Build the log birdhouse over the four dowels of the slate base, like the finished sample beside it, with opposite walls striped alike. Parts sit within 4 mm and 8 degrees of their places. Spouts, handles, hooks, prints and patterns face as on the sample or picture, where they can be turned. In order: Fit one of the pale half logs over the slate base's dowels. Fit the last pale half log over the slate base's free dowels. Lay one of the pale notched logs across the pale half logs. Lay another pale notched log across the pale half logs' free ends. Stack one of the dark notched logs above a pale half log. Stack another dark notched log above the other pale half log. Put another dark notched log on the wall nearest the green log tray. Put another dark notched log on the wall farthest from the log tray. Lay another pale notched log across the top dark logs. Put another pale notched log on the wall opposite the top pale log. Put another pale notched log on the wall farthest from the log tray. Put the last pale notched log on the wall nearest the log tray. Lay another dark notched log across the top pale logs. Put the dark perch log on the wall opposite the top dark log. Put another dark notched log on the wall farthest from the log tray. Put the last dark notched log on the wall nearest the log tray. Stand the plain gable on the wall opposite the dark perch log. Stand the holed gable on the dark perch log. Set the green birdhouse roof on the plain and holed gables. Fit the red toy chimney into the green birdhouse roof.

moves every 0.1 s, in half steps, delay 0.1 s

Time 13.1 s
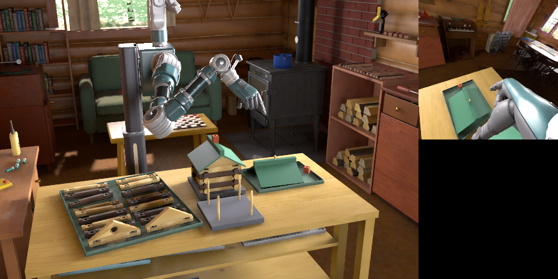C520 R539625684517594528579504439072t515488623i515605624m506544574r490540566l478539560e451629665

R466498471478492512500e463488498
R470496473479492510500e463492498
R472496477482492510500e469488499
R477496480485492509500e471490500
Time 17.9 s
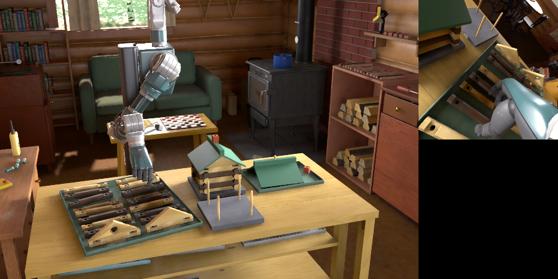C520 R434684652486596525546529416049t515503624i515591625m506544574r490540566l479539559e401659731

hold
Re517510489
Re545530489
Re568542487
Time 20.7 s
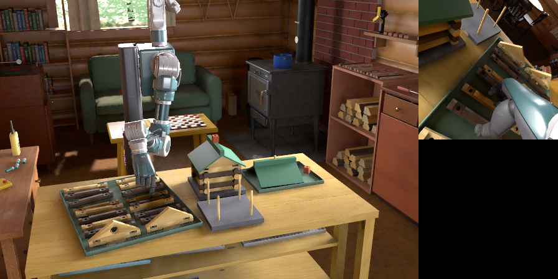C520 R437691653487596526545529416049t515503624i515591625m506544575r490540566l479539559e441676729

R499500549
R496500543e514504523
R492502538e522504514
R488502533e531504504
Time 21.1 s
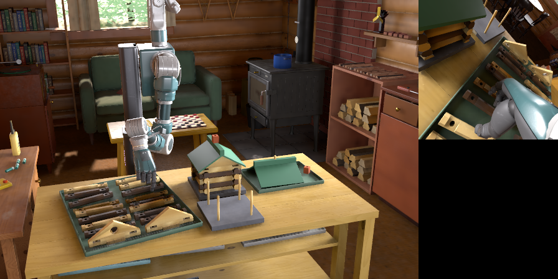C520 R437691662487596526545529416049t515503624i515591625m506544575r490540566l479539559e443677738

R488500530e532502499
R486500529e531500496
R486500529e527500496
R487500527e518500498
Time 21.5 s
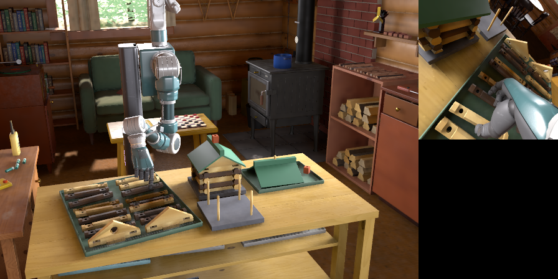C520 R434691669487596526545529416049t515503624i515591625m506544575r490540566l479539559e450678741

R491500521e508500495
hold
R499500504
R501500503500502500500
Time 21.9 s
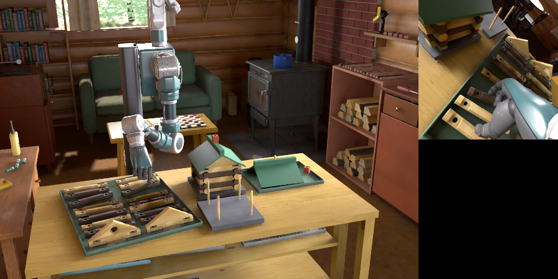C520 R432691672487596527546529416049t515503624i515591625m506544575r490540566l479539559e454678742

hold
hold
R502498501
hold
R502488501
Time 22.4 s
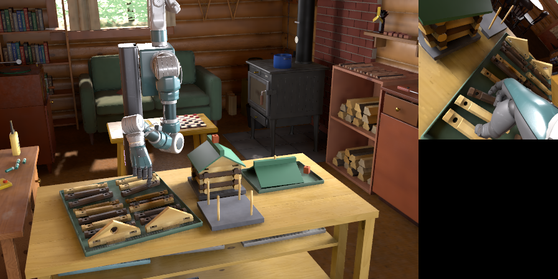C520 R432691672488596527545529416049t515503624i515591625m506544575r490540566l479539559e454678742

R502474504
R502466504e456498483
R502466504e418494497
R499476504e422492502
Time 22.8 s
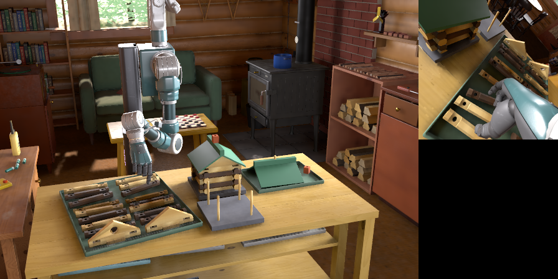C520 R432687671488596526545529415049t515503624i515591625m506544575r490540566l479539559e450678740

R501488503e460494495
hold
hold
hold
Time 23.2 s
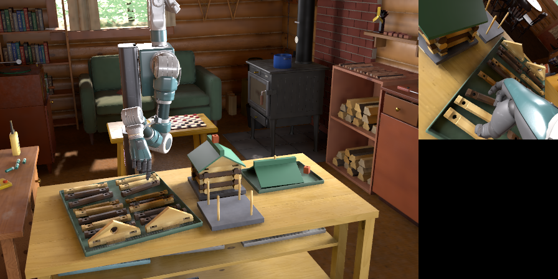C520 R432683672488596527545530416049t515503624i515591625m506544575r490540566l479539559e441677742

hold
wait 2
R502498501
hold
R501500503
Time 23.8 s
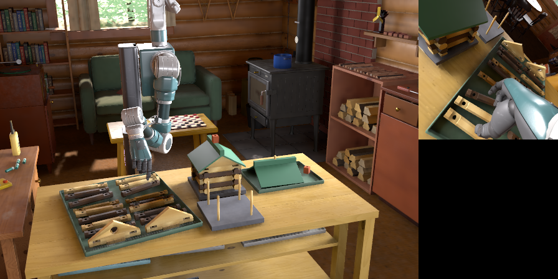C520 R432683672488596527545529416049t515503624i515591625m506544575r490540566l479539559e441677742

hold
hold
hold
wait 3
R505504489497500498500t500501499i500496496e516502479
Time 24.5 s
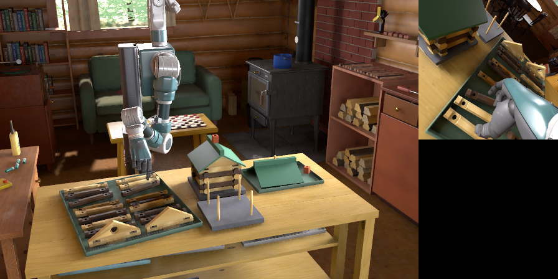C520 R432683672488596527545529416049t515503624i515591625m506544575r490540566l479539559e441677742

R511508472489500495500t500506494i500491487e536504471
R520514451482500491500t500512485i500488483e538504470
R523518439479500489500t501511484i501490486e531502475
R525520433474500488500t501509488i501490494e527500477
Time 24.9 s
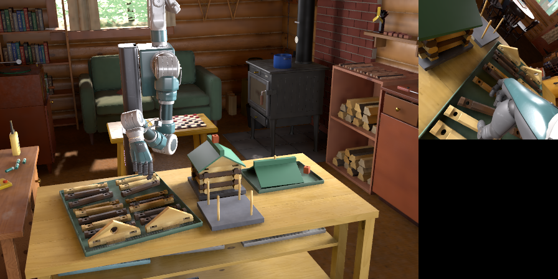C520 R435686664492598518546520413034t516513615i516579611m506544575r490540566l479539559e447678738

R526520434474500488500t501510494i501490498e526498479
R522516448480500490500t501510498i501495500
R516510465485500493500t500504499i500496500
R506506483
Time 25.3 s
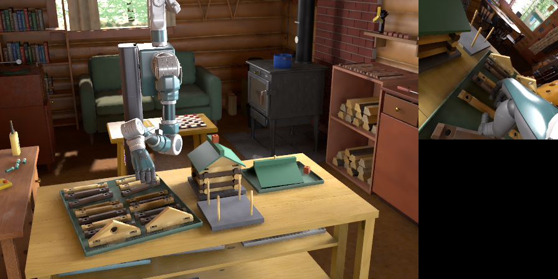C520 R440690649501600503547502412017t517524606i517569608m506544575r490540566l479539559e453678735

R503502495496500499500t500499500
Rt500501500
Rt500501500i500497499m500500499r500500499
Rt500507498i501492497m500500497r500501498l500500498
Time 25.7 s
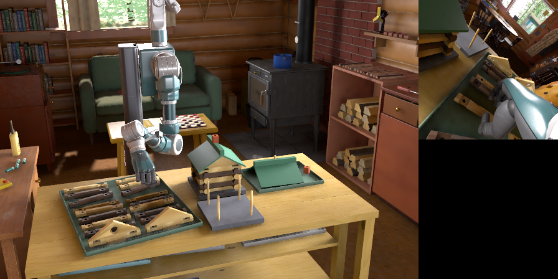C520 R440690648501600501547500412017t517524606i517568608m506544574r490540566l479539559e453678735

Rt500501499i500499499m500500499r500501500l500500501
Rt500501501i499503501m500500501l500500501
Rt500498501r500500501l500500501
R503502502
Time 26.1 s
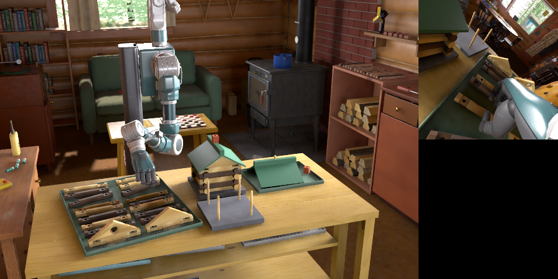C520 R440690648501600501547500412014t517526606i517567607m506543574r490541566l479539560e453678735

R505512503501498498500
R507524504
R504532505
R502534504
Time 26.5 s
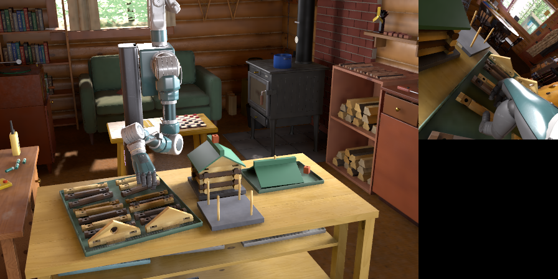C520 R441693649502600502548501412015t517526606i517568608m506544574r490540566l479539560e453678736

R501536503
R502536501e506500499
R503532502
R502522501
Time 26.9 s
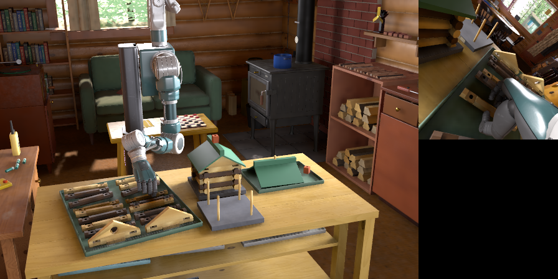C520 R441701649502600502548501412015t517526606i517568608m506544574r490540566l479539560e455678740

R501512503
R501504503
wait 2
Rt501505500i501495500
hold
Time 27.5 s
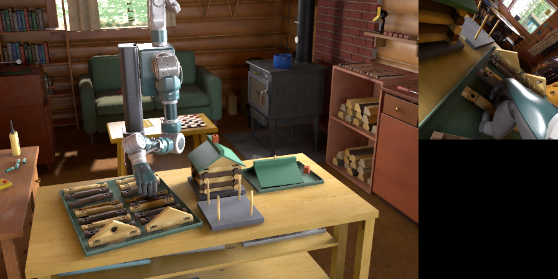C520 R441703649502600501548500412015t517526606i517568608m506544574r490540566l479539560e455678740

hold
Rt500502500i500495500
Rt500498500i500499500
Rt500500499i500498499m500500498r500500498l500500498
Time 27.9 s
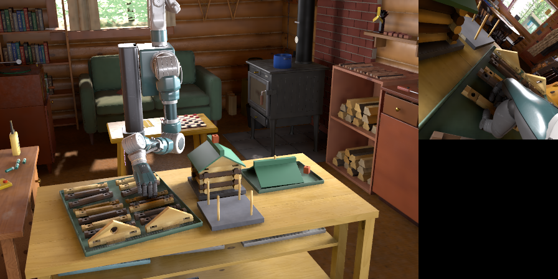C520 R441703649502600501548500412009t518530606i518563608m506544574r490540566l479539560e455678740

Rt500501499i500498499m500500497r500500497l501500497
Rt500504499i500496499m500500497
Rm500500497r500500497l501501497
Rm500500497r500500497
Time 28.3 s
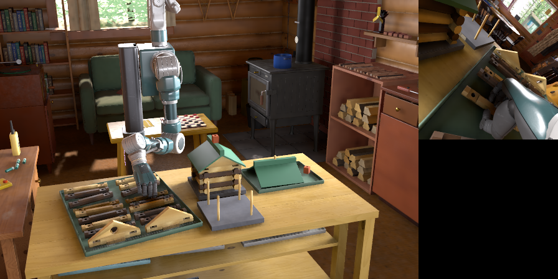C520 R441703649502600501548500412009t517530606i518563607m506544571r490540563l479539557e455678740

Rm500500497l500500498
R501494503m500500497r500500497l500500498
R501480503i501496499m500500497l500500498
R502466501
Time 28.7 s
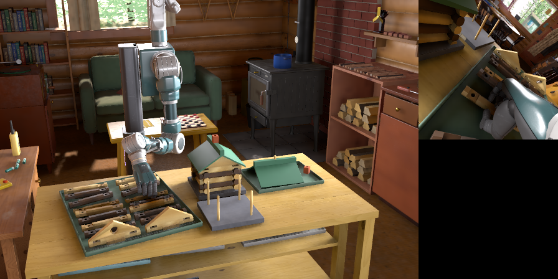C520 R441702649502600502548501412008t517530606i518563608m506544568r490540560l479540554e455678740

R503460502m500501498r500501498l500501499
R503468502
R501484503
R501496503501500498500m500500499r500501499l500500499
